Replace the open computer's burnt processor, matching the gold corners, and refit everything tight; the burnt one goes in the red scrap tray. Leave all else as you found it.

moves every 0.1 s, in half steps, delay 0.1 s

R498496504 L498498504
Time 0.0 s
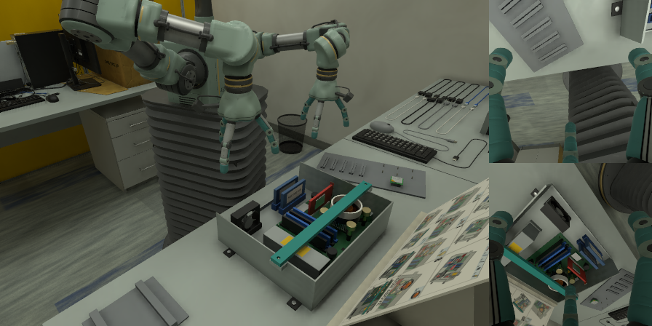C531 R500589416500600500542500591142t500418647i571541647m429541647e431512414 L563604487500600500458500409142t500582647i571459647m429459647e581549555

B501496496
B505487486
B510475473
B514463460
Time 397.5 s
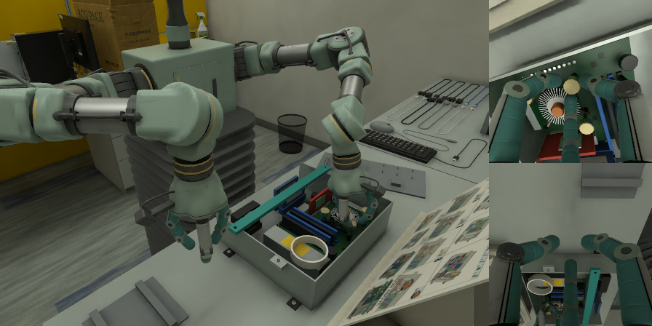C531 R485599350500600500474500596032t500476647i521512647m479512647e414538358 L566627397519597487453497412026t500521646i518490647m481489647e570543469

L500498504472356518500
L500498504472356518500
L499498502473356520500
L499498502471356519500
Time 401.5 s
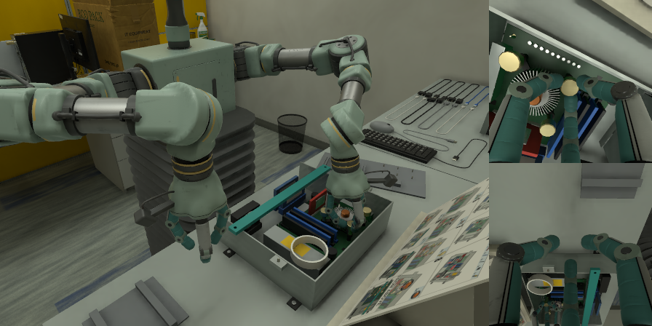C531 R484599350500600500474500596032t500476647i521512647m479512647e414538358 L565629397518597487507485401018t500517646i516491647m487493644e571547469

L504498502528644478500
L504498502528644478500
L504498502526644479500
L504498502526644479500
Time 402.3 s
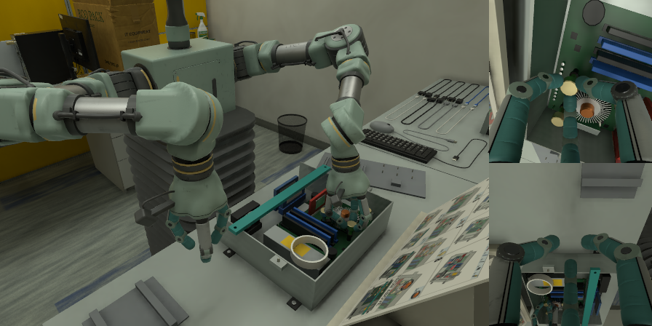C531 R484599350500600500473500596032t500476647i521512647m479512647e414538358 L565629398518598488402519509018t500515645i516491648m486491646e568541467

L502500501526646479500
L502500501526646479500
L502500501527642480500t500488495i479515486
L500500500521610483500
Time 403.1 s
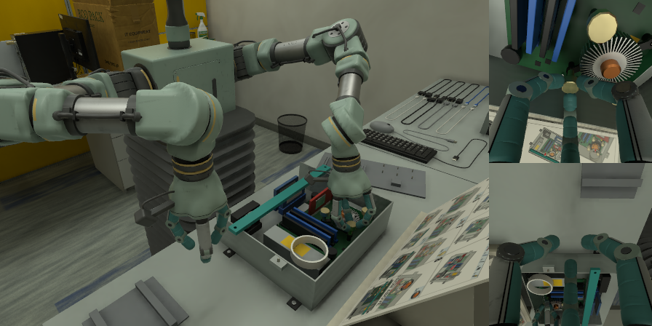C531 R484599350500600500474500596032t500476647i521512647m479512647e414538358 L566629397518597487494515599018t500517645i516492646m486491646e567538467

L499498502500500500500
hold
hold
hold
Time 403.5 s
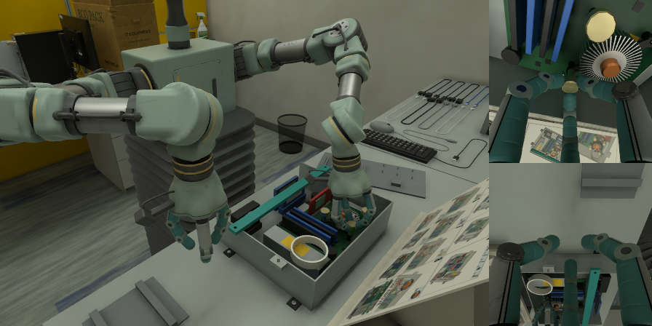C531 R484599350500600500474500596032t500476647i521512647m479512647e414538358 L566628397518597487494514599018t500517646i516492646m487491646e566537467

Lt500485493i478512486m518507490
L498498504
hold
L501498503
hold
Lt500491496i486508492m511505494
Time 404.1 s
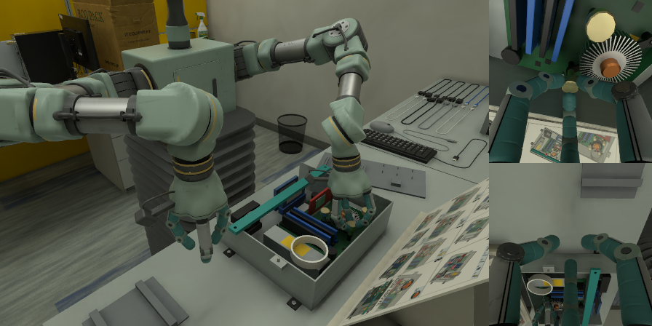C531 R484599350500600500474500596032t500476647i521512647m479512647e414538358 L566628397518597487494514599017t500517646i516492647m488491646e566537467

Lt500498499i497501499m502501499
Lt500501500i501499500m499499500
Lt500502500i502499500m498499500
Lt500503500i502499500m498499500
hold
Lm499499500
Lt500499500i501499500m497499500
L498496504496482503500t500500501m497499500e506516501
L498494504488438507500e512526503
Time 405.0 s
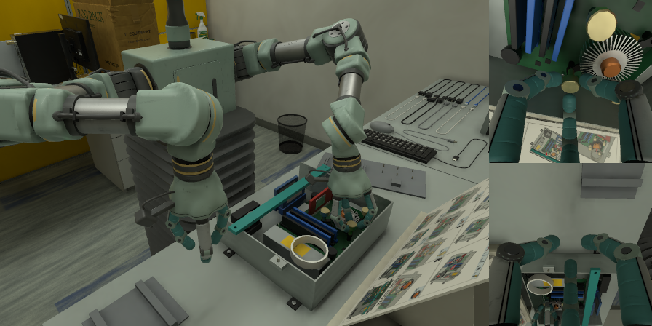C531 R485599350500600500474500596032t500476647i521512647m479512647e414538358 L566628397518597487494514599025t500521646i519491647m484489646e567537467

L498492504481394513500t500501500m498500500
L498490504474368517500i499499500
L499490502472358518500
L499494502471356519500
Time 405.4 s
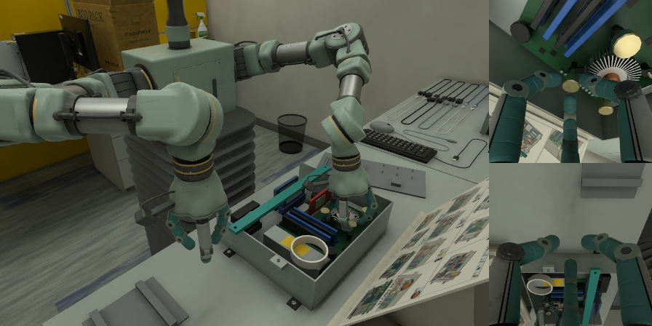C531 R485599350500600500474500596032t500476647i521512647m479512647e414538358 L566628397519597487447521582027t500521646i520490647m482489646e568540468

L500496504471356519500
L500496504471356519500
L500496504471356519500
L499498502471356519500
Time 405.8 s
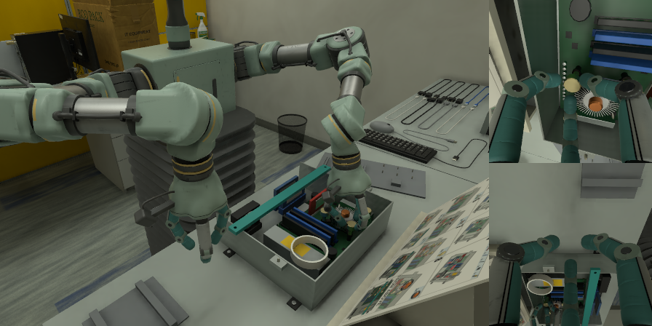C531 R484599350500600500474500596032t500476647i521512647m479512647e414538358 L566627397519597487402520509027t500522646i519489647m482489646e570543469

L501498503473356520500
L501498503473356520500
L500498504473356520500
L498498504472356518500
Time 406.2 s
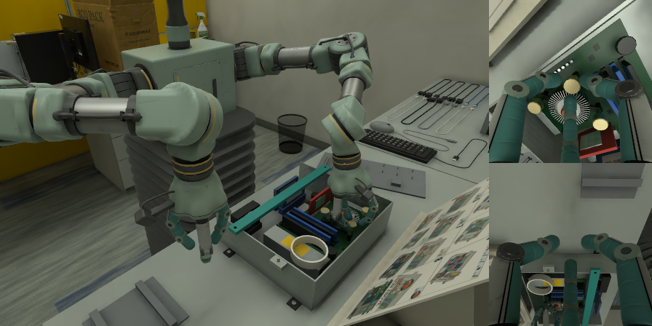C531 R484599350500600500474500596032t500476647i521512647m479512647e414538358 L566627397519597487429504429027t500522646i519489647m482489646e571546470

L499498502472356518500
L498498504472356518500
L501498503471356519500
L500498504471356519500
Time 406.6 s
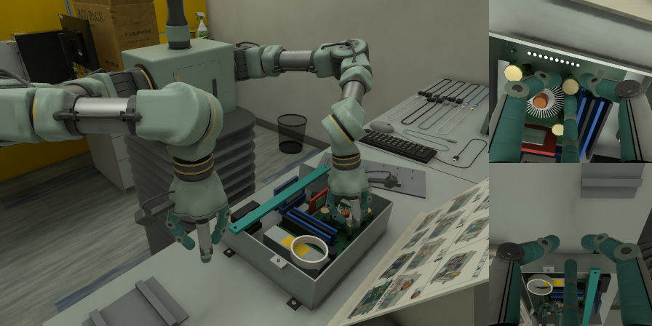C531 R485599350500600500474500596032t500476647i521512647m479512647e414538358 L566627397519597487497488401027t500522646i519489647m482489646e573550471

L501498503471356519500
L498498504473358520500
L499496502474360518500
L499498502474360518500e501530498
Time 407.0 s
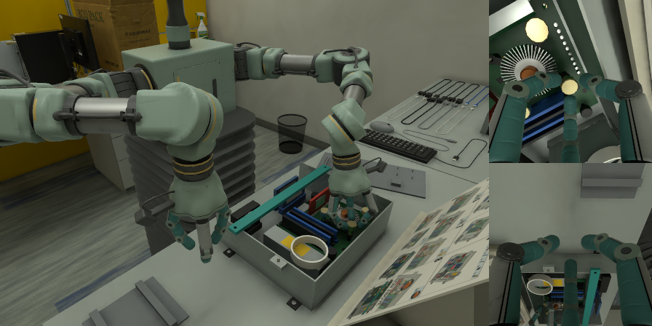C531 R485599350500600500474500596032t500476647i521512647m479512647e414538358 L566627397519597487580477445027t500522646i519489647m482489646e574555472

L501498503474358518500
L500500504471358519500
L500504504471356519500
L498508504471356519500
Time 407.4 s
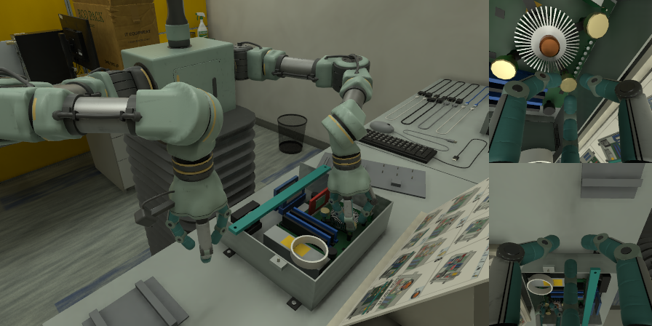C531 R485598350500600500473500596032t500476647i521512647m479512647e414538358 L566627397519597487597483517027t500522646i519489647m482489646e575560472

L499510502474370517500
L499506502483414512500
L499502502493458506500
Lm498500501
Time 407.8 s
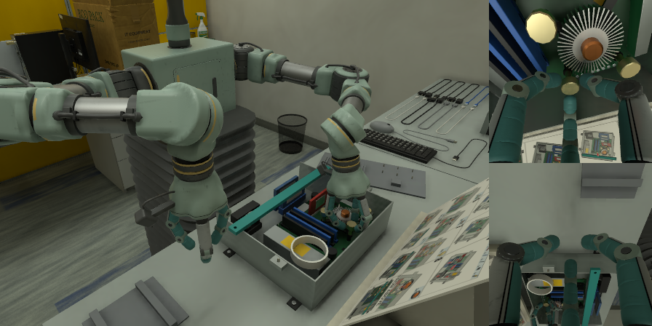C531 R485599350500600500473500596032t500476647i521512647m479512647e414538358 L566629397519597487555501584027t500522646i519489647m482489646e575568473

Lm497500501
hold
Lt500496501i495503500m502503501
hold
Lt500496500m503503500
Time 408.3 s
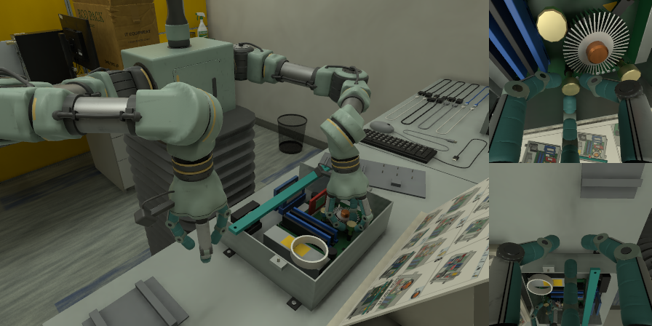C531 R484599350500600500474500596032t500476647i521512647m479512647e414538358 L566629397519597487546503589025t500521646i518490647m483489646e575568472

Lm502501499
Lt500492496i490506494m509505495
Lt500487493i482510489m516510490
L501498503501514498500t500488494i483509490m515509491
L501496503511556492500t500489495i485509491m514509492
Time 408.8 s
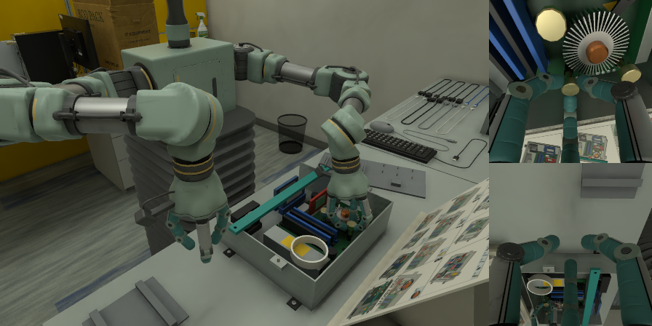C531 R485599350500600500474500596032t500476647i521512647m479512647e414538358 L566629397519597488546503589019t500517646i515491647m485491646e575568472

L501496503518602486500i485509492m514508493
L501496503524630483500t500488495i484511491m516509492
L501496503526642482500t500486493i482512489m518509490
L501496503527644480500t500484492i481513488m520510489
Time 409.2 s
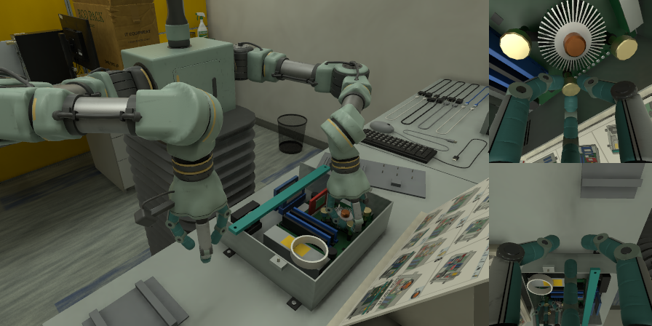C531 R484599350500600500474500596032t500476647i521512647m479512647e414538358 L566629397519597487587490549019t500518647i515491646m485492646e575564472

L503496504527644480500
L503496504527644480500m520509489
L503496504527644480500
L501496503527644480500
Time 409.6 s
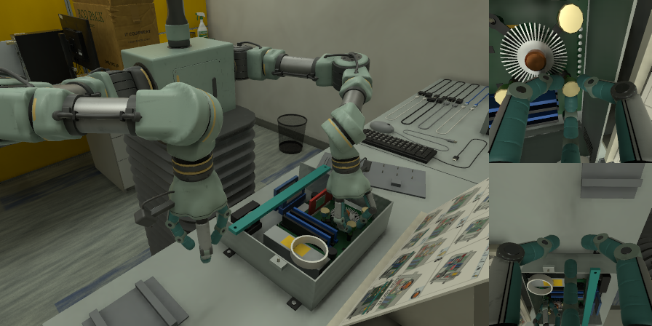C531 R484599350500600500474500596032t500476647i521512647m479512647e414538358 L566629397518597487591478464018t500518647i514491646m486493645e574558472

L503496504528644478500t500483491i481514488m519508491
L503496504526644477500
L503496504526644477500
L504496502527644480500i480514487m517508492
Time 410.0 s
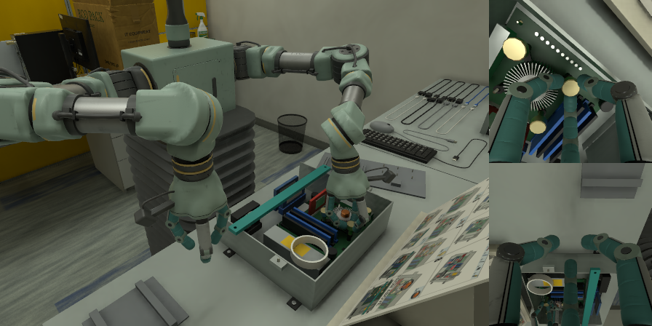C531 R484599350500600500474500596032t500476647i521512647m479512647e414538358 L565629397518597487529482406018t500518647i515491647m487492644e573553471

L504496502527644480500
L504496502527644480500
L502498501526646479500
L502498501526646479500i479515485m516509492
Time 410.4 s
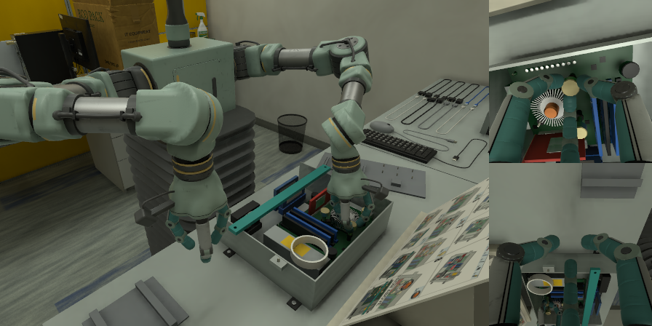C531 R484599350500600500473500596032t500476647i521512647m479512647e414538358 L566629397518598487455497411018t500517646i515491647m487492644e572548470

L502498501526646479500
L502498501526644477500
L502498501526644477500
L502498501528644478500
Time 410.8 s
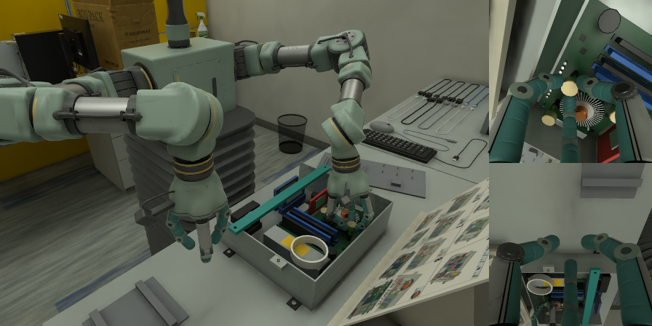C531 R485599350500600500473500596032t500476647i521512647m479512647e414538358 L566629397518597487402516487018t500516645i515491648m486490646e570544469

L502498501527644480500t500486493m518511490
L502498501527644480500
L502498501526646479500
L502498501526646479500
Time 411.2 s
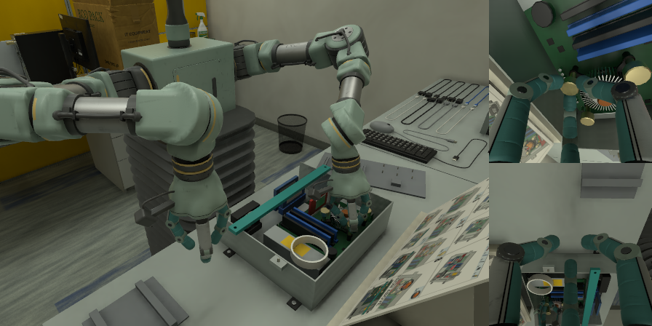C531 R484599350500600500474500596032t500476647i521512647m479512647e414538358 L566629397518598488430522568018t500516645i515490647m485491647e569541467

L501498503525630481500
L501498503517588488500t500486494m520510488
hold
hold
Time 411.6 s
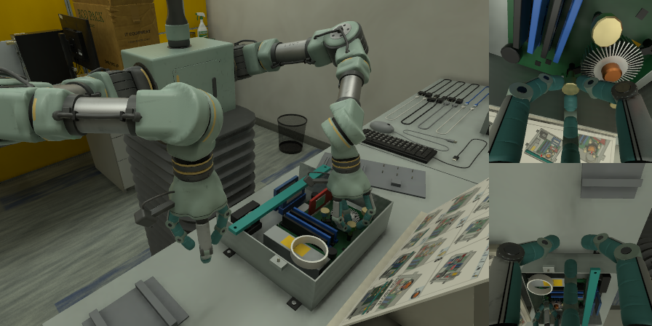C531 R484599350500600500474500596032t500476647i521512647m479512647e414538358 L566629397518598487491514599018t500517645i514491646m485491647e567539467

L501498503499502497500
hold
Li482516487m521510487
hold
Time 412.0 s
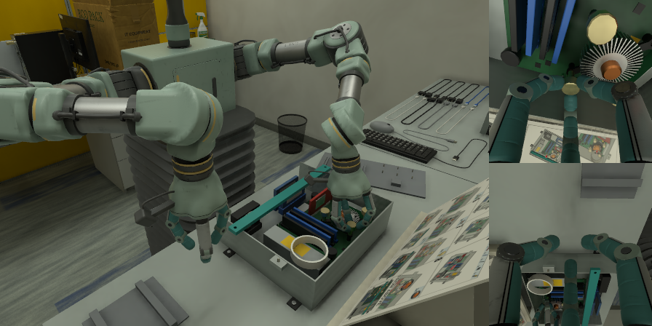C531 R484599350500600500474500596032t500476647i521512647m479512647e414538358 L566629397518597487494514599018t500517646i514491646m485491647e567539467

Lt500490496i488511492m514506492
Lt500498499i497502498m503502498
Lt500501500i500499500m499500500
Lt500502500i501499500m497499500
Lt500502500i501499500
hold
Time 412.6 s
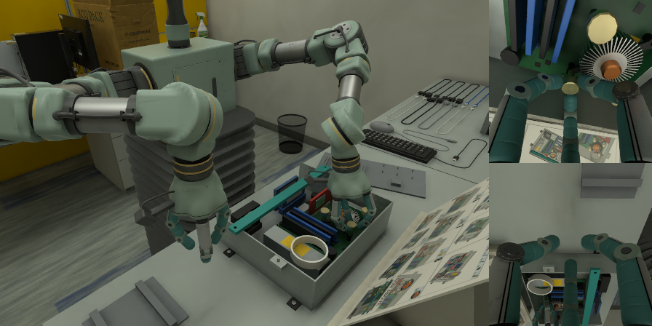C531 R484599350500600500474500596032t500476647i521512647m479512647e414538358 L566629397519597487494514599023t500519646i516490647m483490647e567539467

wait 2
L498496504496486503500
L498492504489444508500t500499500
L500488504481398513500
L501486503474370517500
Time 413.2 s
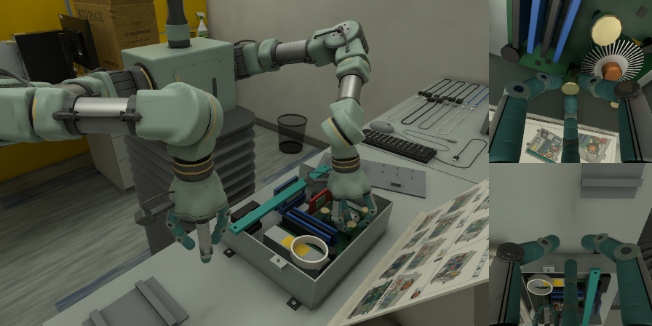C531 R485599350500600500474500596032t500476647i521512647m479512647e414538358 L566629397519597487483516597024t500520646i517489647m482490647e567539467

L501488503472360518500
L499492502471358519500
L499496502471356519500t500499499
L499498502471356519500t500498499
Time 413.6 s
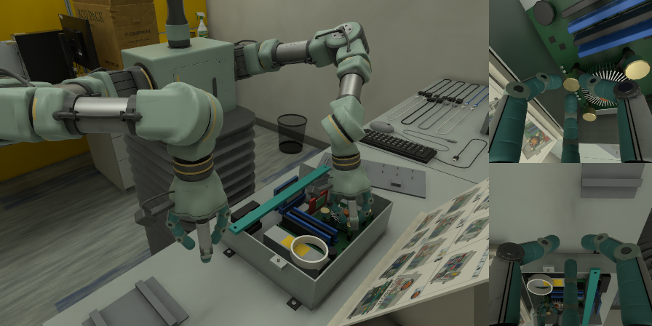C531 R485599350500600500474500596032t500476647i521512647m479512647e414538358 L566627397519597487418523552024t500520646i517489647m482490647e569540468

L501498503473356520500
L501496503471356519500
L500498504471356519500
L500498504471356519500
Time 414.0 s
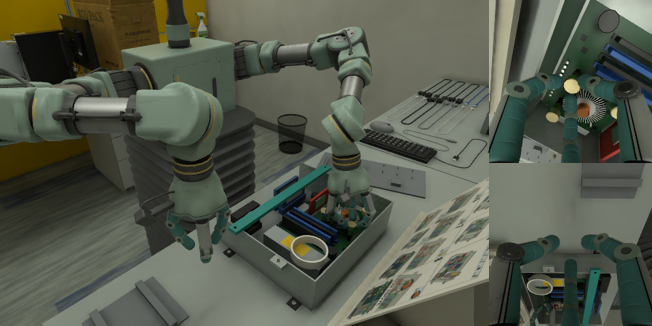C531 R484599350500600500474500596032t500476647i521512647m479512647e414538358 L566627397519597487406514468023t500519646i516489646m482490647e570543469

L500498504473356520500
L499498502473356520500t500501500
L498498504473356520500
L499498502472356518500
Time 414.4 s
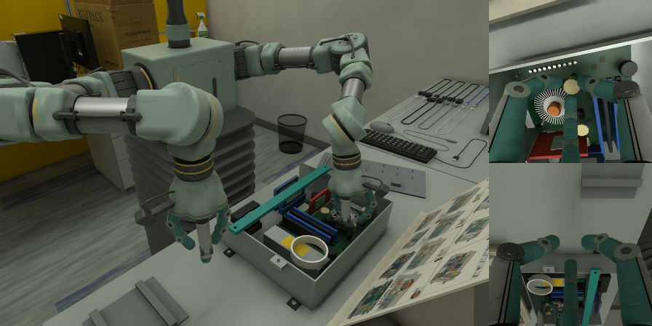C531 R485599350500600500474500596032t500476647i521512647m479512647e414538358 L566627397518597487463495407023t500518645i516489646m482490647e572546470

L498498504472356518500
L499496502471356519500
L500498504471356519500
L500498504473356520500i502500500m499499500
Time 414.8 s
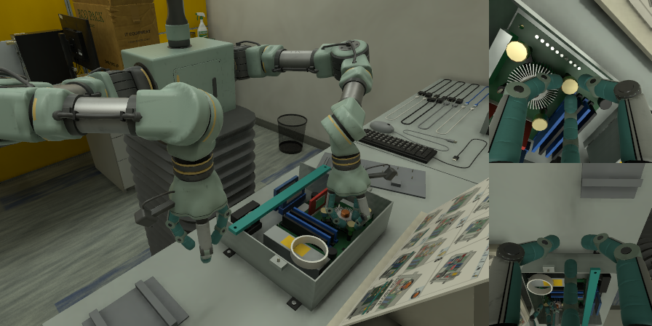C531 R484599350500600500473500596032t500476647i521512647m479512647e414538358 L566627397519597487547479414024t500519645i516489646m482490647e573551471

L500498504473356520500t500501501
L499498502473356520500
L499498502472356518500t500502501m500500499
L499500502472356518500
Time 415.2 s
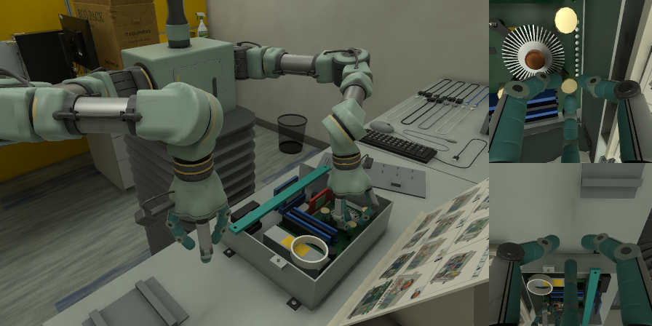C531 R485599350500600500474500596032t500476647i521512647m479512647e414538358 L566627397518597487596480483026t500520646i518489646m481489647e574556472

L501504503471356519500
L501508503471356519500
L501510503474370518500
L500506504483412512500
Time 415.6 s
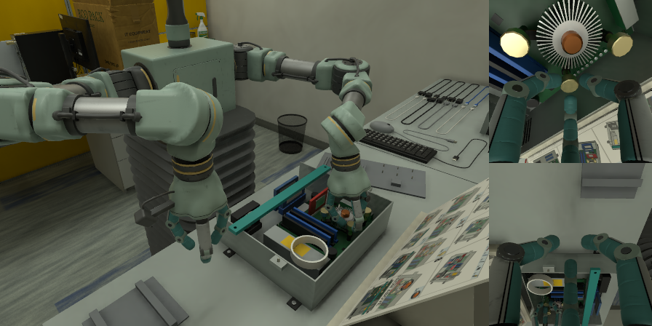C531 R484599350500600500474500596032t500476647i521512647m479512647e414538358 L566628397519597487576494565027t500521647i518489646m481489646e575563472

hold
L501498503m498500501
hold
Lm497500501
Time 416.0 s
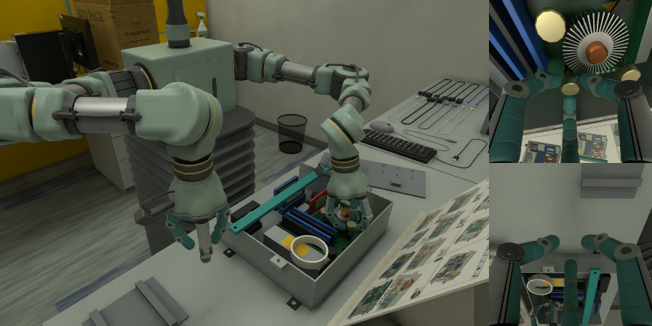C531 R484599350500600500474500596032t500476647i521512647m479512647e414538358 L566629397519597487546503589026t500521647i518489646m483489646e575567473

Lt500495500i496502500m502503501
Lm503503500
Lt500495500i496502500
Lt500499499i498502499
Lt500493496i490506494m510506494
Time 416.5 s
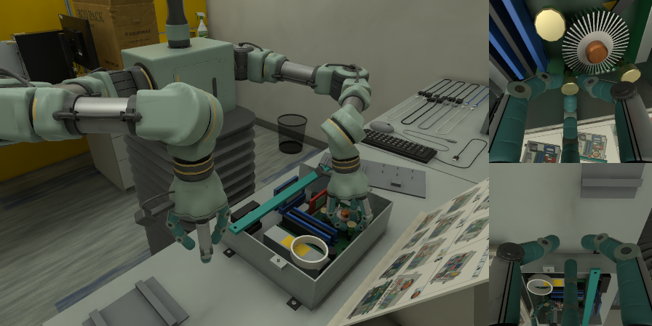C531 R485599350500600500474500596032t500476647i521512647m479512647e414538358 L566629397519597487546503589021t500518647i517490647m484490647e575567473

Lt500487493i483510490m517510490
L501498503503512499500t500489495i485508492m515508492
L500496504510552494500m514508493
L500496504518594486500
L499496502523622484500
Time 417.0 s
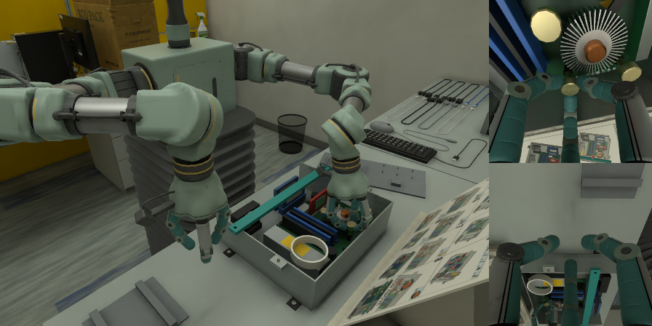C531 R485599350500600500474500596032t500476647i521512647m479512647e414538358 L566629397519597487554501584019t500517646i515490646m485492646e575566472

L499496502524630483500i487510492m515507492
L501496503526632482500i488510493m515506492
L501496503525634481500t500489495
L501496503526634482500t500487494i485511492m517506492
